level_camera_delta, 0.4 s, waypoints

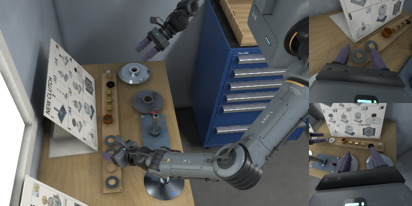R -29 872 1050, -74 57 -36, -44 -1 90, 58. L -137 1025 658, -66 54 52, 62 0 78, 62. Base. Camera 1073, 2 75 66, 100 -3 0

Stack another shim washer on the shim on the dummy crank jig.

R500500499500500500500 L499514499500500500500
